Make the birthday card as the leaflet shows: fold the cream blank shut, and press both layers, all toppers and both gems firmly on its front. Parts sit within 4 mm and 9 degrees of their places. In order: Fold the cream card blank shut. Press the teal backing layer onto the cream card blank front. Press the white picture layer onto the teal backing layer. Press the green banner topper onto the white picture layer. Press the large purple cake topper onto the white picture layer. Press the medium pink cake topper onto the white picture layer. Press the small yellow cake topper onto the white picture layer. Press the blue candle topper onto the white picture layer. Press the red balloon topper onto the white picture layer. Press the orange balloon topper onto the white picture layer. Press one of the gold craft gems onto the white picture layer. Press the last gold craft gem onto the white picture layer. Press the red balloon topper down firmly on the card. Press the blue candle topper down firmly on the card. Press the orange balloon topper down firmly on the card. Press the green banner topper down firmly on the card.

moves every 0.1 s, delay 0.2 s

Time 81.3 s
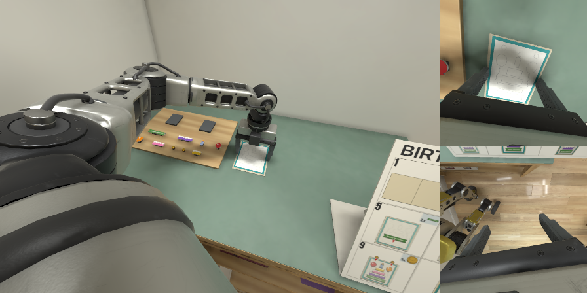C543 R597575220500600500600500494100e602516148 L527618356500600500596500471096e459548340 E549544

hold
L500498500
L500493500
L500489500500500500460
L499492500500500500460
L500497499500500500460
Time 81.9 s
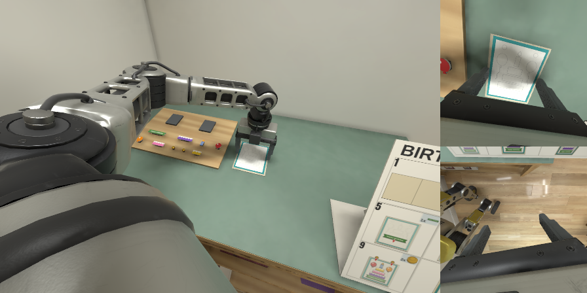C543 R597575220500600500600500494100e602516148 L527615356500600500596500471079e458547341 E549544

L500500499500500500460
hold
L500505500
L500509500
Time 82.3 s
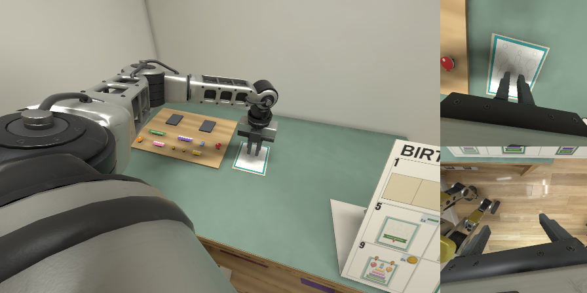C543 R597575220500600500600500494100e602516148 L527615356500600500596500471016e458547341 E549544

L500511500
L500510500
L500508500
L499507500
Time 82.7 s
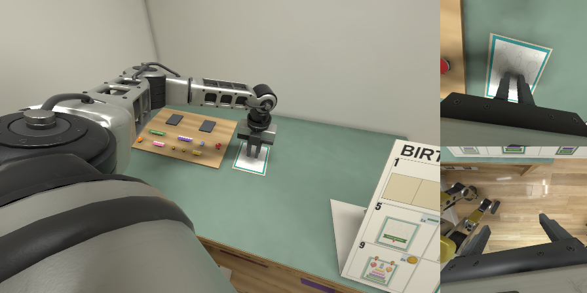C543 R597575220500600500600500494100e602516148 L527618356500600500596500471016e459548340 E549544

L499507500500500500500
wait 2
L499505500
L499504500
L499503500
L499502500
L499501500
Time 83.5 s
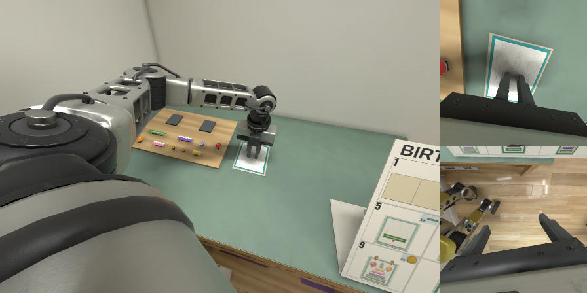C543 R597575220500600500600500494100e602516148 L527618356500600500596500471016e459548340 E549544

L499500500
L499496500e499494501
L498491501500500500540
L489489504500500500540
L476491508500501500540
L463491513499501500536
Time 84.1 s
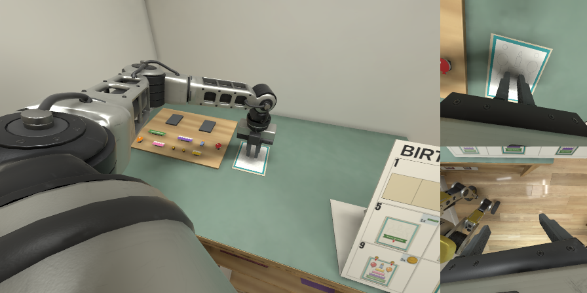C543 R597575220500600500600500494100e602516148 L527616356500600500596500471036e456546341 E549544

L455491516499501499500
L452491517
L451491516500501500500
L451492515
